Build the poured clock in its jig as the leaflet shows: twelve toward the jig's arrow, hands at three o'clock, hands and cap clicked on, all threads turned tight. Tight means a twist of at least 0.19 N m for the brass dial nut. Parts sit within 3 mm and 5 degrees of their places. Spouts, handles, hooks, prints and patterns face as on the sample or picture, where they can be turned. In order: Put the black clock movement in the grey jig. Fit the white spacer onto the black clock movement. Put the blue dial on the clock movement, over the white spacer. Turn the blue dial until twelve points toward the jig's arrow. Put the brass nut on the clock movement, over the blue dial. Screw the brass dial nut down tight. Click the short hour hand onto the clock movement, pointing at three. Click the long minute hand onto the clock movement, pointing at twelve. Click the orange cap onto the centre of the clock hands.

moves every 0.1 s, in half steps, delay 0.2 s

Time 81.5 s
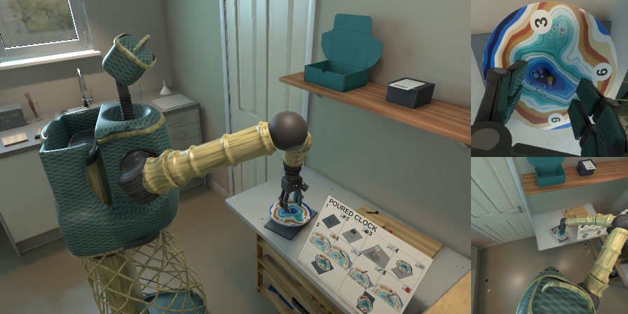C529 R552739561500600500411500455064e530605472

R500496502
hold
hold
R500500498
hold
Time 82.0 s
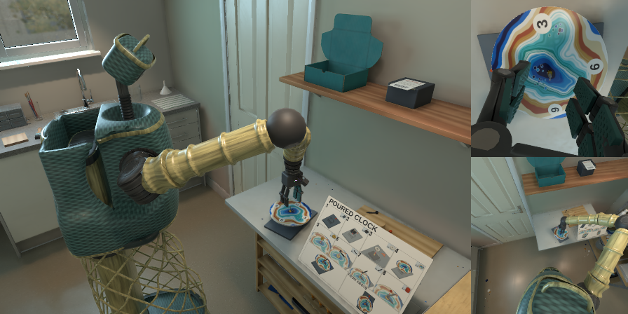C529 R552735561500600500411500455058e529602470

R500500502
hold
hold
B501500499
B508500500
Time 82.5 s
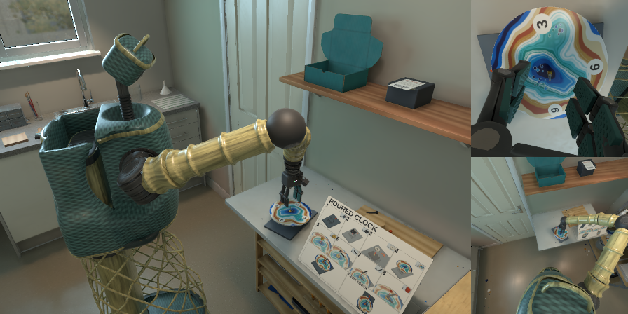C529 R552735561500600500411500455058e529602470

B521500500
B535500500
B544500500
B546500500
B542500500
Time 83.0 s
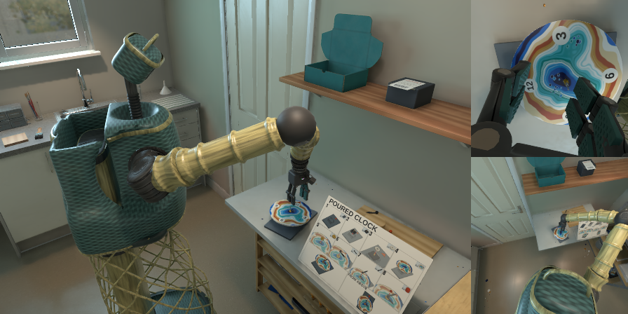C529 R563734564500600500411500455058e537602472

B533500500
B521500500
R496496500
hold
hold
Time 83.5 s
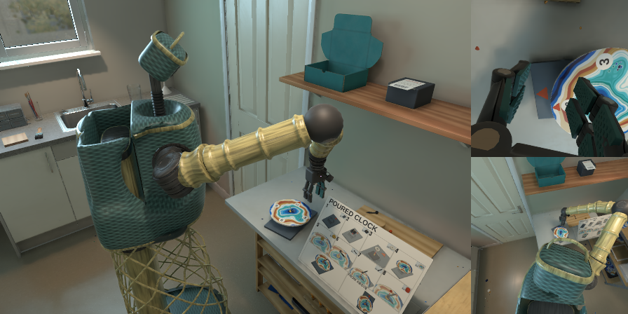C529 R581735569499600500411499455058e556602477

hold
hold
hold
hold
R508500494
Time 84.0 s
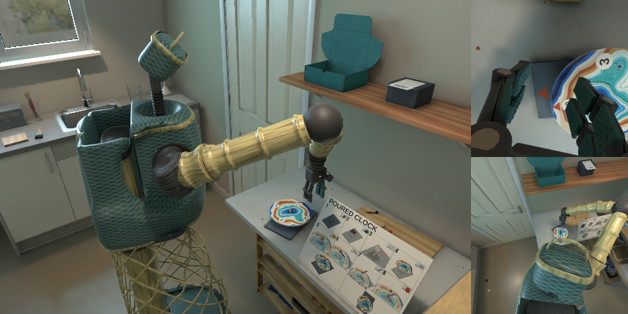C529 R580735569500600500411500455058e556602477

R524504484
R544510466
R559512449e502524458
R571514435e501528448
R577514429e499528448
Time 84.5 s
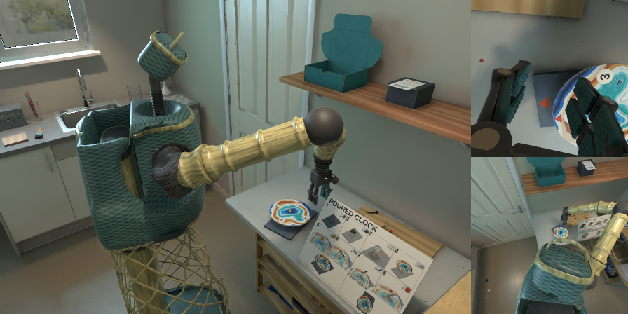C529 R587736563500600500411500455058e556604475

R577514427e498528450
R577514427e498528454
R577514425e498530458
R575514425e496530460
R575514425500502496500e496530462
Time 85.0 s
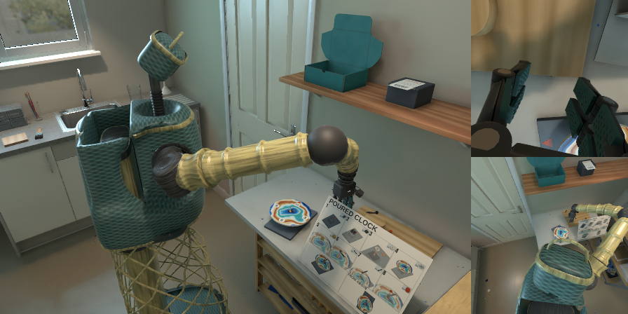C529 R608740543499600500411499455058e556612461

R575512425502506494500
R573510423502510492500
R571510421502514494500
R567510417496514500500e498528478
R563508413492512506500e506532492
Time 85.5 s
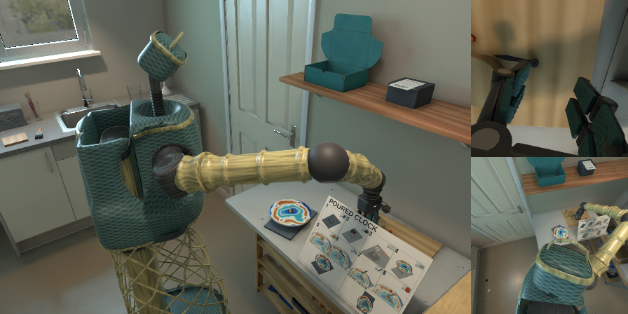C529 R628744522503600501408503460058e555620450

R559508413490510510500e508530500
R555508415490510510500e510532504
R545512424498512502500
R533514440506510494500
R518514462506506492500
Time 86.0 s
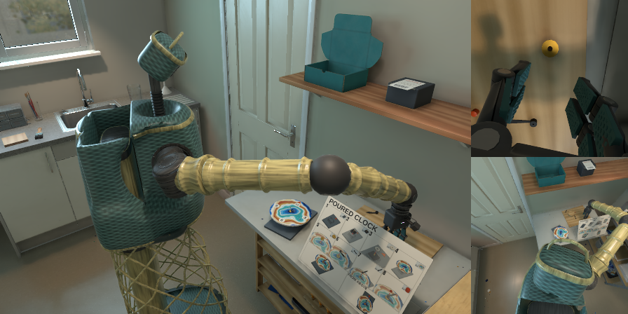C529 R644747498495600495405494470058e557628448

R508512482504504494500
R504508496502502496500
hold
hold
hold
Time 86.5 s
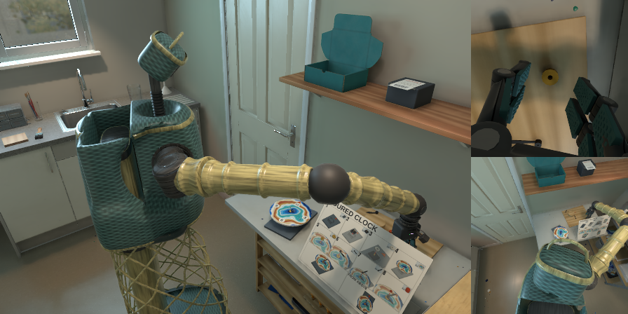C529 R648750490500600500403500475058e555632443

hold
hold
R500498506
hold
hold
hold
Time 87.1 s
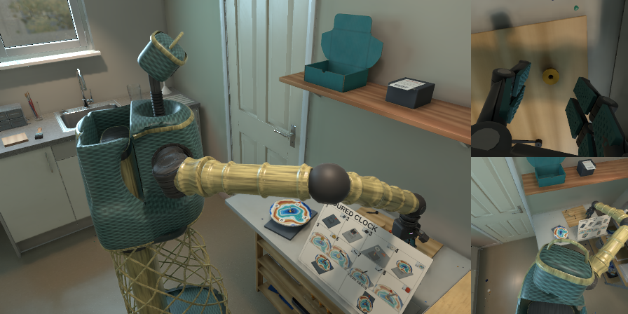C529 R648750491500600500403500475058e555632443

R498508500500500500481
R496520500
R496532500
R496538500
R496536500
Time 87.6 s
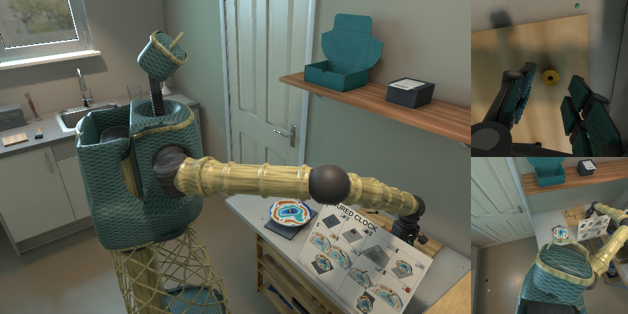C529 R648752490500600500403500475044e556633443

R498528500e504522500
R498520500
R500512500
hold
hold
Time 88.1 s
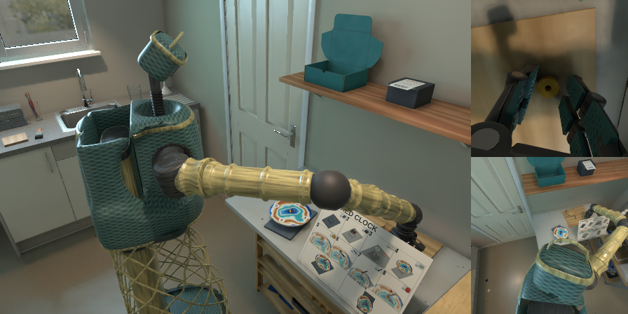C529 R647761490500600500403500475039e557638444

R498498502500500500484
hold
hold
hold
hold
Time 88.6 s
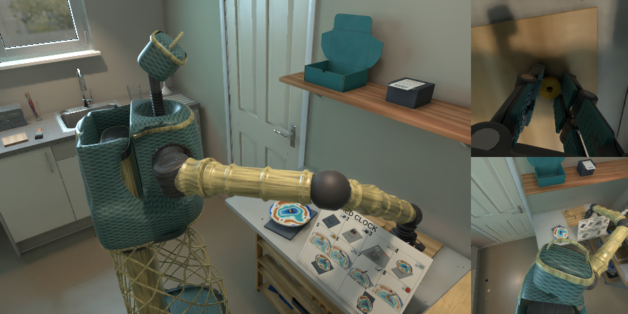C529 R647761490500600500403500475024e557639445

hold
R498484500
R498466504
R492438514
R484416526
R472410548e486442496
R461422570e490448506
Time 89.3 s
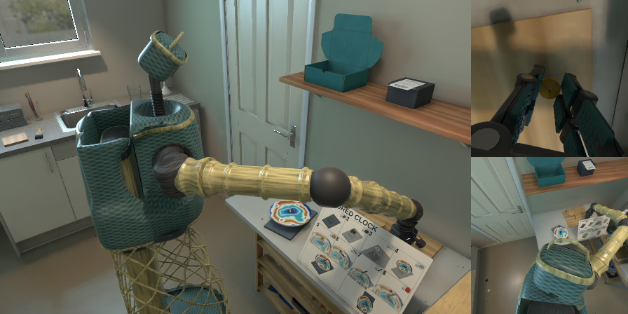C529 R647755491500600500403500475024e556634443

R453450588498496500500e498458520
R445476595498490502500
R437494597500474502500
R433502595500458502500e510486532
R425508589498448502500e510496526
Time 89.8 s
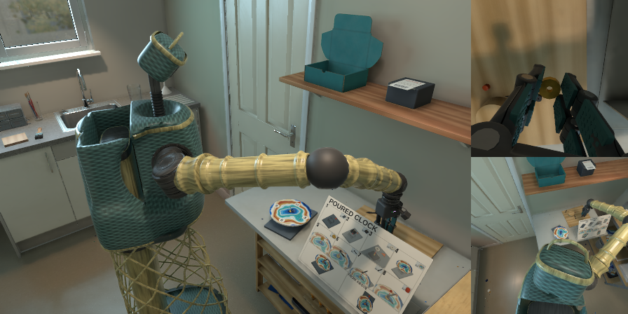C529 R636738511500600499404500472024e554621446

R419510585498442504500
R415508579500440504500
R411504575500440502500
R405500571500440502500e504492518
R401496565502440502500e502494512
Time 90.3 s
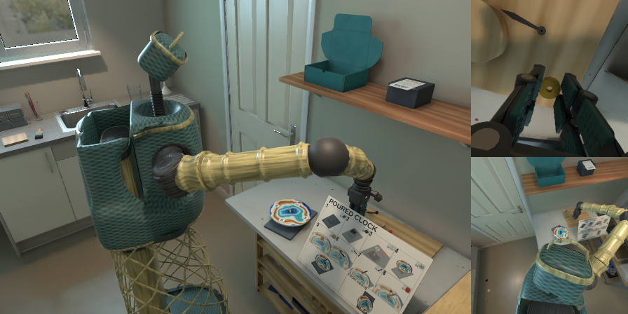C529 R616740535499600498429498430024e556617454

R399494557502440502500e500490512
R397492551502440500500e500486514
R396490547502440500500e500486514
R392488543502440500500e498484512
R390490535502440500500e498486512
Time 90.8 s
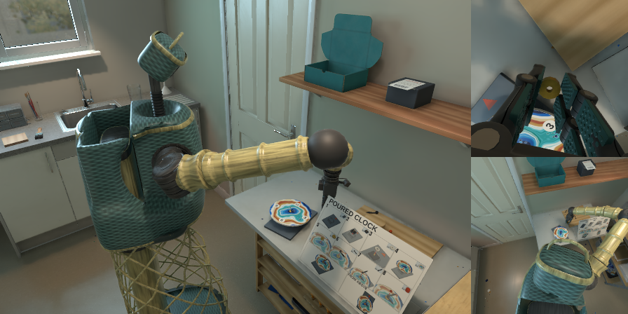C529 R589739552499600498479498402024e556614459

R392490527502440502500e498486510
R404490519502444502500e498490508
R420496511502452500500e498492506
R444502505500468500500e502498506
R468506502500484502500
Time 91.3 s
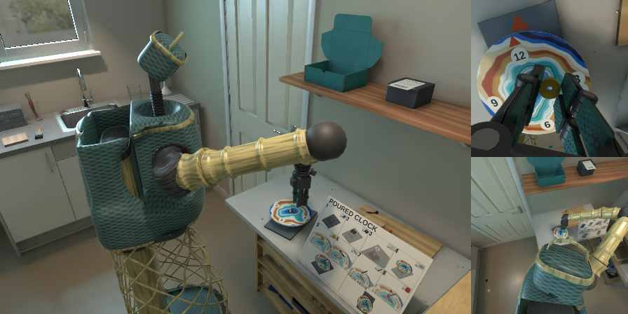C529 R560736561500600500535500406024e556609463

R488506500500494502500
hold
hold
hold
hold
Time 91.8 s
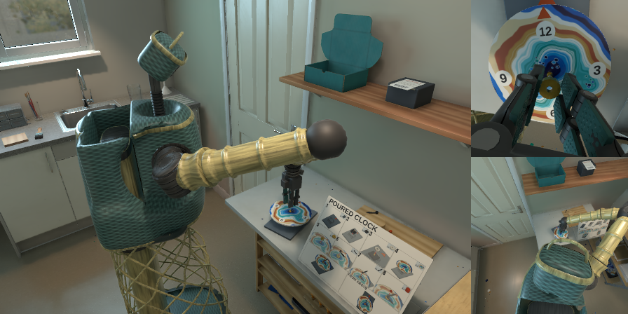C529 R552737561500600500549500413024e556609464

hold
R500500500
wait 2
R500502502
R500506502
R500514502
R500520502
R500524500
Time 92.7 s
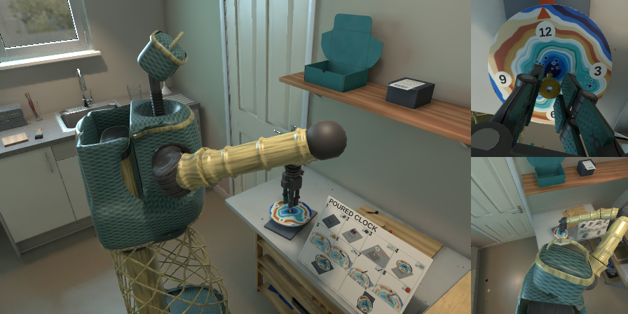C529 R552738561500600500549500413024e556610464

R500524500
R500522500
R500518502e506516502
R500514502
R500510500
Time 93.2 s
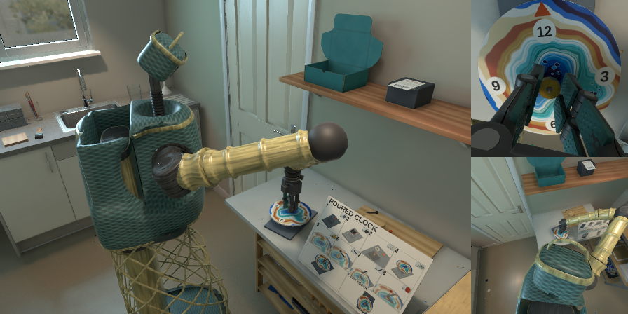C529 R552745561500600500549500413024e558612467

R498506500
R498504500
hold
hold
R500500500500542500497e500502500
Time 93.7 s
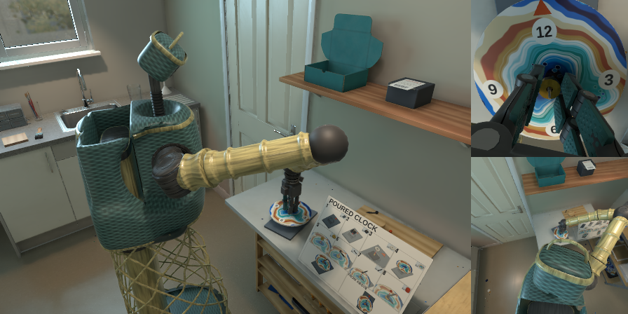C529 R552747561500600500549500413024e559615467

R500502500500584500500
R500502502500598500500e502502502
R500502502500600500500
R500502500500600500500e500500500
R500502500500600500500
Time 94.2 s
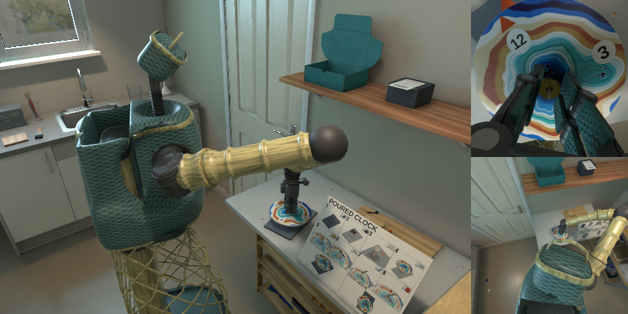C529 R552747561500600500492500400024e559615468

R500502500502600502500e500502498
R500502500502600502500e500502496
R500502500500600502500e502506498
R498502500500600500500
R498502500500600500500e500500502
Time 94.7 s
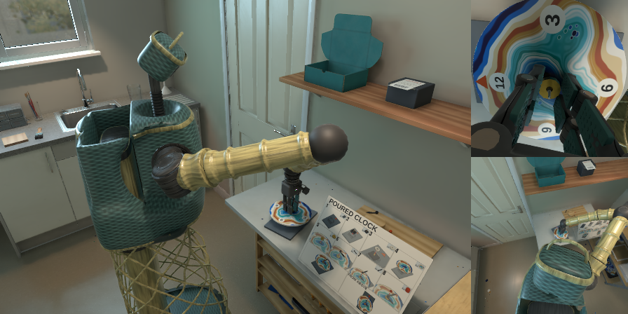C529 R552747561500600500414500448024e559614468

R500502500500600502500
R500502500500600502500e502506500
R500502500500600502500
R500502500500600502500e500502500
R498502500500600502500
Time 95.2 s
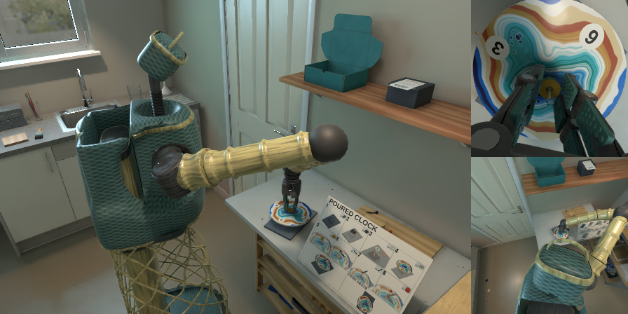C529 R552747561500600500405500531024e559614468

R498502500502598502500e500502498
R500502500502600502500e500502496
R500502502502600502500e500504498
R500502502500600502500e500500500
R500502502500600502500e502504500
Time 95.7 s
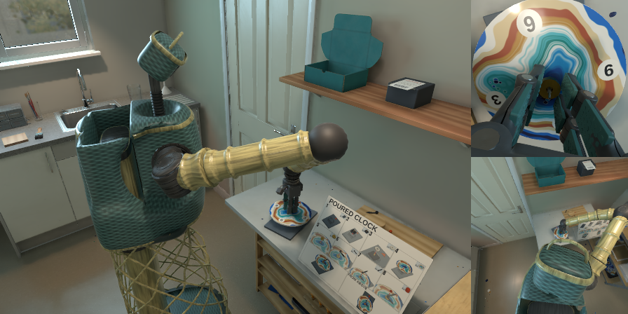C529 R552747561500600500478500598024e559614468

R500502500502600500500
R500502500502600500500e500500498
R500502500500600502500
R500502500500598502510e500502500
R500502500502570500500
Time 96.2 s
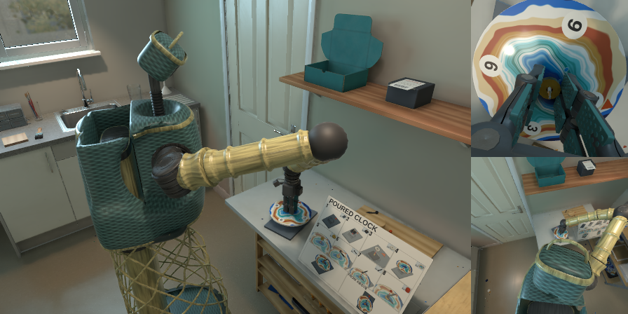C529 R552747561500600500567500574024e559613469

R500500502502530500500
hold
R498498502500498500500
R498498500500468500500
R500496500500428500500e500500498
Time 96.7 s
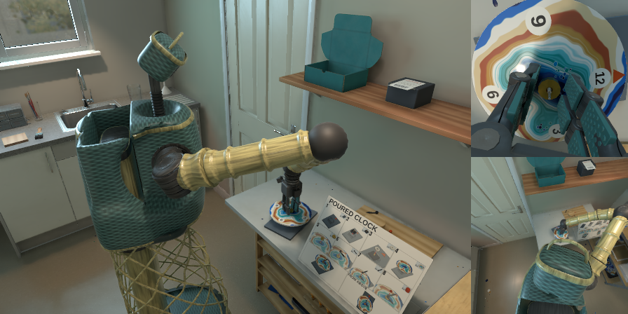C529 R552747561500600500591500541034e559613469

R500494500498404498500e500504496
R500498500500398498500
R500500500500398500500e500502498
R500498502500398498500e502506498
R500500502500398498500
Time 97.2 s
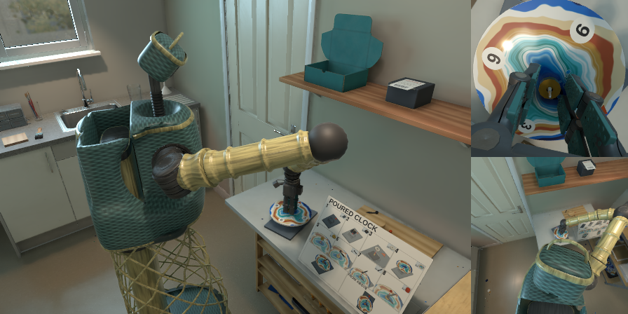C529 R552747561500600500539500592034e559613468

R500502500500400500500e500502500
R500500500498400500500e500502498
R498500500500398498500e500504498
R498498500500398498500e500502498
R500500500500398498500
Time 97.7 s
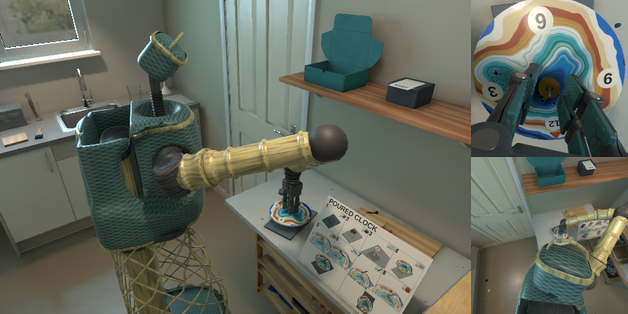C529 R552747561499600500447500585034e559614468

R500500500500398498500e500500500
R500500500500398498500e500502498
R500500500498400500500e502504498
R500500500498400500500
R500500502500398498500e500500498
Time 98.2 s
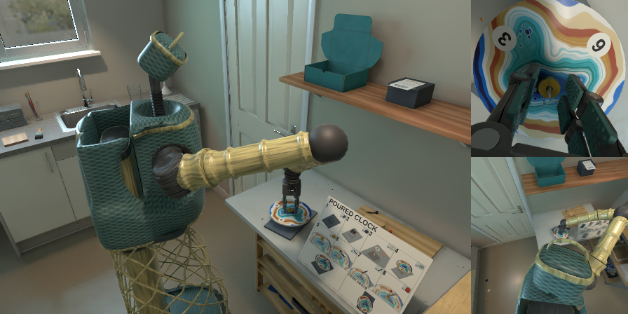C529 R552747561500600500400500504034e559614467

R498498502500398498500e500504496
R498498500500400498500
R500500500500400500500e500502498
R500500502500398500500
R500500500500398498500e500502498
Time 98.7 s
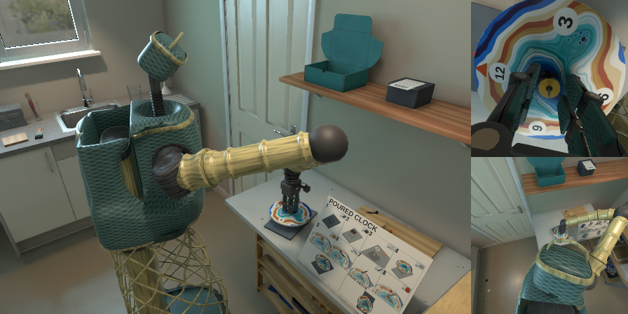C529 R552747561500600500432500427034e559614468

R500498500500398498500e500504496
R500500500500398500500
R500500500500398500500e500502500
R500500502500400498500e502506498
R498500502500400498500
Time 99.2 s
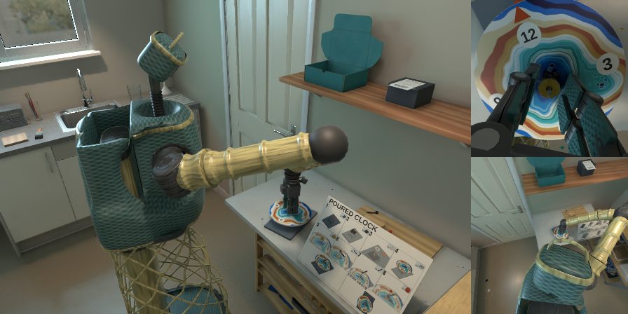C529 R552747561500600500531500405034e559615467

R498500500500398498500e500500500
R500498500500398498500e500506496
R500500500500402500500
R500500500500434500500e500502500
R500500502500474500500
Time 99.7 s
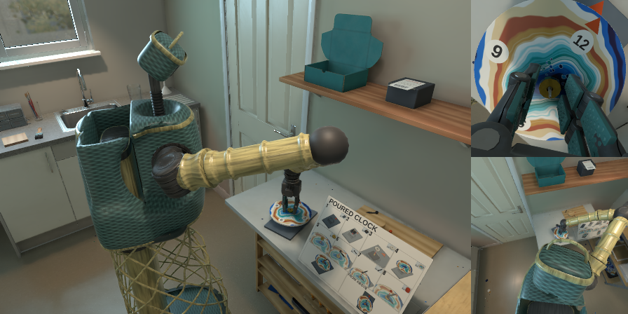C529 R552747561500600500596500470034e559615466

hold
R500498500500500500500
hold
R500500500500500500488
R500500500
R500500498500502500500
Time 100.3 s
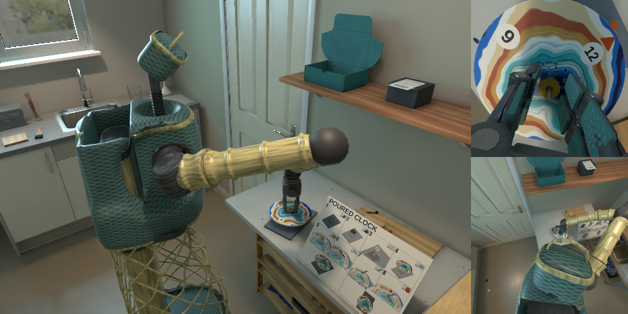C529 R552747561500600500600500491034e559616466

R500500498500534500500
R500500498500576500500e498496502
R500500500498598500497e500500502
R500500500498602502500
R500500500500602502500e500498500
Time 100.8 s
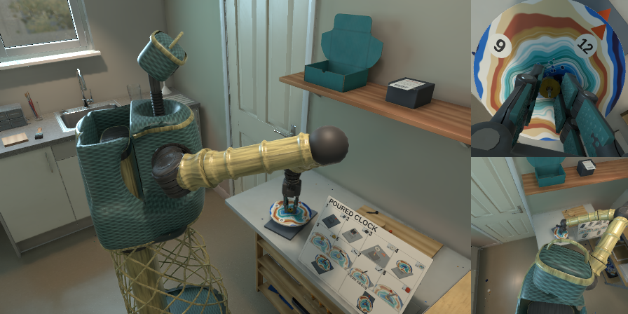C529 R552747561500600501593500464024e559615466

R500502500500602500500e502504498
R500502500500602500500
R500502500500602500500e500498500
R500502500500600502500
R500502500500600502500e502504498
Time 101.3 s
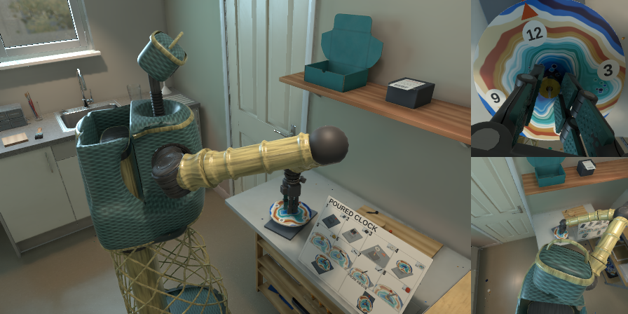C529 R552747561500600500523500403024e559615467

R500502500500602500500
R500502500500602500500e502504498
R500500500502602502500
R500500498502602502500e498500496
R500500500500602500500e500500500
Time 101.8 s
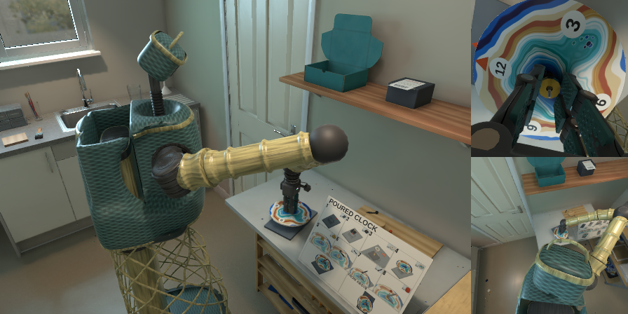C529 R552747561500600499434500425024e559615467

R500502500500602500500
R500502500500600500500e500500500
R500500500500602502500
R500500498500602502500e500500498
R500500500500602502500
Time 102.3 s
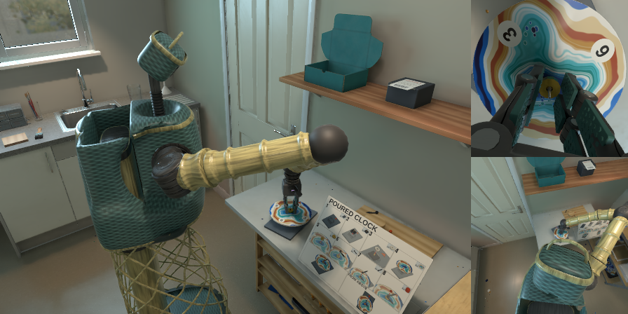C529 R552747561500600500401500512024e559615467

R500502500500600500500e500500500
R500502500500600500500
R500502500500602502500e500500498
R500500500500602502500e502504496
R500502500500602502500
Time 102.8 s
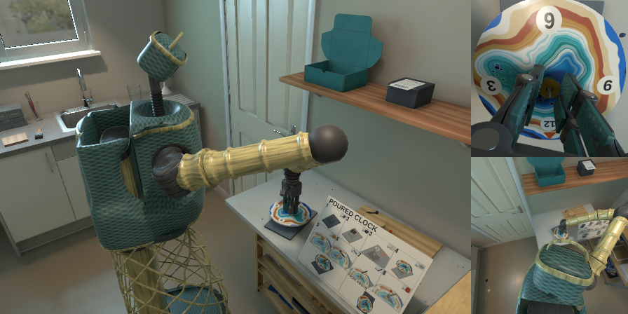C529 R552747561500600500444500583024e559614468

R500502500500602502500e500500500
R500502500500602502500e500502496
R500502500500602500500e500500496
R500500500500602500500
R500500500502596500510e500502498
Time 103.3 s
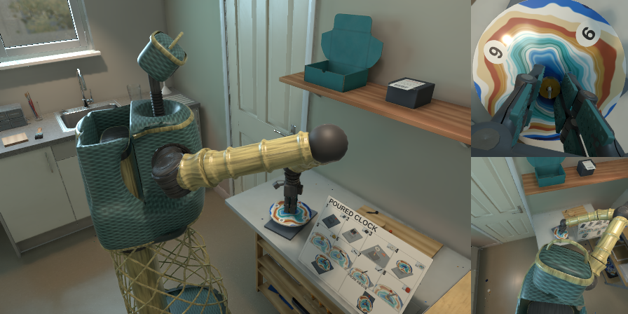C529 R552747561499600500546501589024e559614468

R500500500502562500500
R500500498500522500500
R500500500500504500500
R500500502500496500500
R498500502500460500500
